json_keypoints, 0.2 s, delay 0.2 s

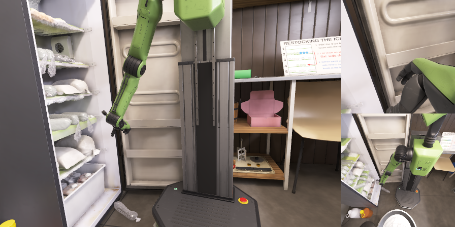R -79 -544 574, -26 -63 -73, -96 27 10, 64, tips 15 7 125, 21 87 126, 4 86 126, -13 87 122. Base. Camera 818 150 882, -92 -35 -19, -35 94 -5
{"arm": {"points": [-47.8, -468.9, 661.7, -38.6, -556.1, 569.5, -119.3, -532.9, 578.2], "thumb": [14.8, 7.1, 124.6], "index": [20.8, 86.6, 125.7], "middle": [4.3, 86.4, 125.8], "ring": [-12.5, 86.9, 121.6]}, "base": [0.0, 0.0, 0.000]}

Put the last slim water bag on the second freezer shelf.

{"arm": {"points": [-47.2, -468.0, 616.6, -38.3, -556.0, 525.2, -119.1, -533.3, 534.5], "thumb": [14.8, 8.0, 125.0], "index": [20.8, 86.1, 125.6], "middle": [4.4, 86.5, 125.8], "ring": [-12.6, 86.6, 121.5]}, "base": [0.1, 0.0, 0.000]}
